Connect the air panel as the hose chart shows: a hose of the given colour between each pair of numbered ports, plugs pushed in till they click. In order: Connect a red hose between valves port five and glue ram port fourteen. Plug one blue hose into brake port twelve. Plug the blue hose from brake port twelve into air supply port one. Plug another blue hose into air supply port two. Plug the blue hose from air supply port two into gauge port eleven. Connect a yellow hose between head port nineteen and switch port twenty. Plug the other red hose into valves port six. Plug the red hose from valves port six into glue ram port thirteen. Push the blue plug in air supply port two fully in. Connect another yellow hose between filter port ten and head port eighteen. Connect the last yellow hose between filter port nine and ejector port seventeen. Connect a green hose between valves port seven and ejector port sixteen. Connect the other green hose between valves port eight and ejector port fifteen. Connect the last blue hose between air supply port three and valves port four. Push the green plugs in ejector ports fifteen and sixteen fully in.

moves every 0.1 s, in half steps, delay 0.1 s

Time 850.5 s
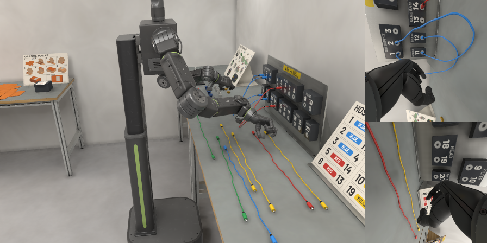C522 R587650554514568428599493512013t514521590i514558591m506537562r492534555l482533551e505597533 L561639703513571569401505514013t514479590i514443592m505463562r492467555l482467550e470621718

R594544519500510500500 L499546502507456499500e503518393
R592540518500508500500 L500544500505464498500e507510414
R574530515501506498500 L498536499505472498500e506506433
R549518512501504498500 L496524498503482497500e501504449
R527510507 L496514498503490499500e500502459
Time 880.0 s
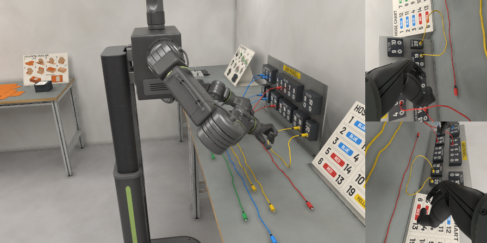C522 R579637511559575470549496587013t514521590i514557591m505536562r491534555l482533550e520584435 L570638597539574554416505555013t514479591i514443592m506464562r492466555l482467550e478617634

R513532417496550494500 L496530524506462496500e481528436
R513532417496552494500 L498530525506462496500e478530422
R514532417496552494500 L498530527505462498500e476528415
R516532418496552494500 L498530527505464498500e481526410
R517532416495550496500 L498532527507464499500e487520417
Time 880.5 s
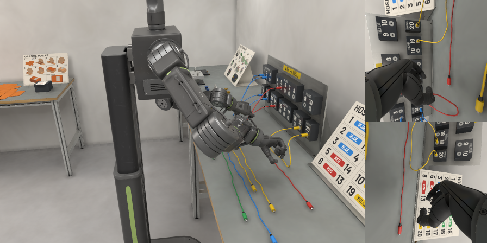C522 R582643495549573452573496568013t514521590i514557591m505536562r491534555l482533550e517586435 L570643602527572564406505534013t514479591i514443592m506464562r492466555l482467550e475622622

R519532417495550496500 L499532528505464498500
R526536420495548496500 L510536528505464498500
R539540425495548496500 L529538529505464498500
R556544432495546496500 L551542529505466498500
R570546436498544495500 L568546530505468498500
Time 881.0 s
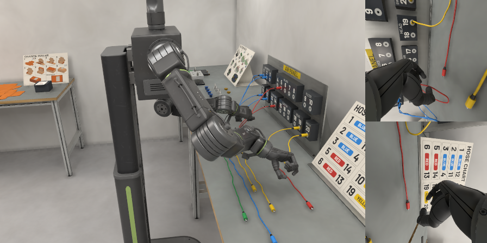C522 R587650476530570435593495537013t514521590i514557591m505536562r491534555l482533550e517590437 L571650608509570571400505507013t514479591i514443592m506464562r492466555l482467550e475625609

R569544446497536497500 L567542527503474499500
R555534460499526497500 L554532520501480498500
R536522476499518497500 L535520514501488498500
R519512486 L520512508
R509506495 L509506504501496498500
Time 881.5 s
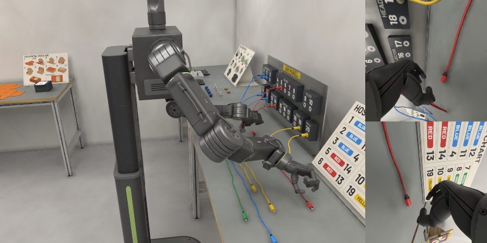C522 R598658466516568429599493515013t514521590i514557591m505536562r491534555l482533550e522595444 L582658612497568573401506490013t514479591i514443592m506464562r492466555l482467550e489624602

hold
L501500503
hold
hold
hold
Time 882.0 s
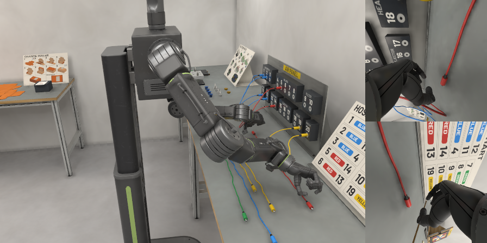C522 R600659465514568428599492512013t514521590i514557591m505536562r491534555l482533550e522596446 L584659613495567574401507488013t514479591i514443592m506464562r492466555l482467550e491624601

hold
hold
hold
L499500502
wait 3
R497520503500504500500 L497524501500502500500
R496542505500506500500 L497546501
R498556506500506500500 L497558501500504500500
R498554506 L499556502
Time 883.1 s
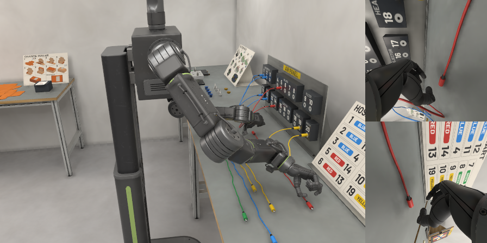C522 R600662465513568428599493511013t514521590i514557591m505536562r491534555l482533550e522597447 L584662613496567574401507488013t514479591i514443592m506464562r492466555l482467550e491624602

R497544503 L497544501
R497532503 L497534501
R497518501
hold
hold
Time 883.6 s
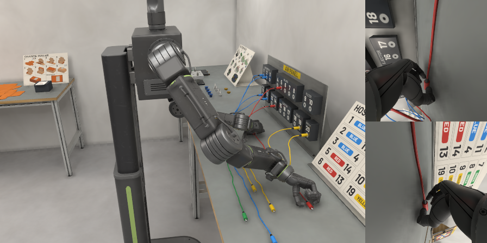C522 R600670465512568428599493509013t514521590i514557591m505536562r491534555l482533550e523601452 L584670613497567574401507490013t514479591i514443592m506464562r492466555l482467550e492624601

Rt501500501
Lt502500501
hold
Rt502500501 Lt503500501
R499500502
R498500504
Rt503499501 Lt504501501
R498500504
hold
Rt504499501
Lt504501501
hold
Rt503502500i500497500 Lt503498500i500503500
Rt502505500i500495500 Lt502495500i501505500
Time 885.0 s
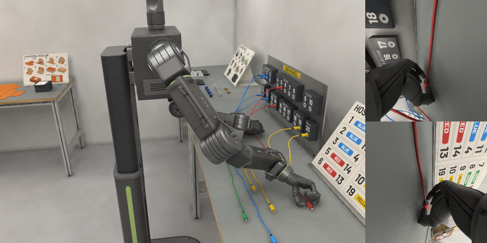C522 R599671466512568428599493509012t513522590i514557591m505536562r491534555l482533550e523602453 L584670613497567574401507490013t513479590i514443592m506464562r492466555l482467550e492624601

Li501505500
Ri501495500 Li501505500
Ri501495500 Lt501497500i500505500
Ri500495500 Li500505500
Rt501502500i500495500 Lt501498500i500505500
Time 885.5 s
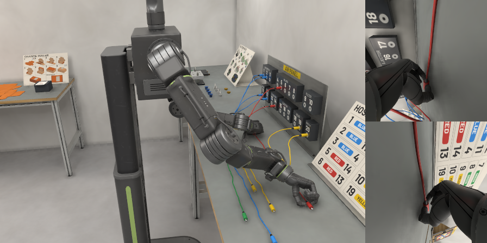C522 R599671466512568428599493509005t513526590i515550592m505536562r491534555l482533550e523602453 L584671613497568574401507490005t513474590i515450592m506464562r492466555l482467550e492624601

Rt501503500i500495500 Lt501502500i500501499
Rt502501499i501497498 Lt501499499i501504498r500500499
Rt502504497i501495496m500500498r500500498l501500498 Lt501495498i501506496m500500498r500500497l500500498
Rt502507496i502492494m500500497 Lt502493497i502508496m500500497
Ri501493496r500500497 Ll501500498
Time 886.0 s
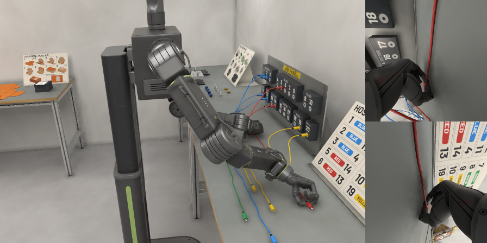C522 R600671466512568428599492509003t514526589i515548591m505536561r491534554l482533550e523602453 L584671613497568574401507490003t514473590i515452591m506464561r492466554l482467549e492624601

Rt502508497i502492496m500500497l501500498 Lt502492497i502508496m500500497r500500498l501499498
Rr500500498 Lm500500497r500500498
R499498502m500500497r500500498l501500498 Li501509496r500500498l500500498
R498494504e507494499 L496496500m500500497r500500498l500500498
R498486504m501500497r500500498l500500498 L496488498
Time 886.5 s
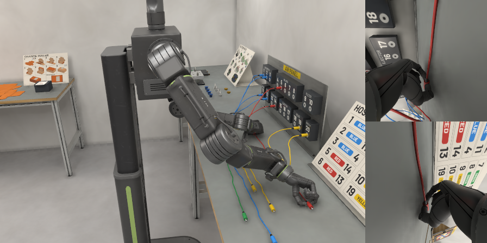C522 R600670466512568428599492509002t514527590i517548591m505536556r492534551l483533547e523602453 L584670613497567574401507490002t514473590i517452591m506464557r492466551l483467546e492624601

R494466504 L494470498m500500498r500500498l500500498
R486448503t501505498i499494497r500500498l500500498 L488450497t501494497i500507496m500499498r499500498l500499498
R465438501t501503499i499496499m500501499r500501498l500501498 L467438495t501496499i499505498
R444436499l500501499 L447436493t501497499i499504498r500499499
R426440500t501505499i501495498e437502459 L428438492t501496499i500505498l500499500
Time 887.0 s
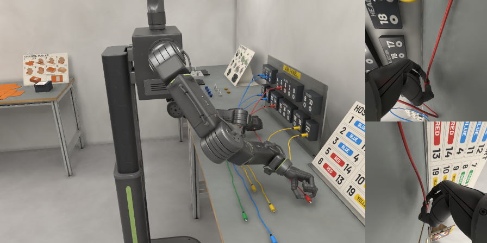C522 R597663466512568428599492510003t515527590i516548592m506537554r492534549l482533544e522598448 L581663612497568574401507490003t514473590i516452592m506463553r491466548l482466543e489624602

R416444498t501506498i501494497r500501499l500501499e391538477 L416442494t501495498i501505497e427506514
R401454494t501507497m500501499e357560491 L402454492t500494497i501506496r499499499e412504499
R389464487t501508497i501493496e347554498 L388466493t500493497i501507496e396500485
R378474481t501508496i501492495r500501499e350536497 L378476491t500492497
R376478482l500501500e358520498 L375478490i502508496
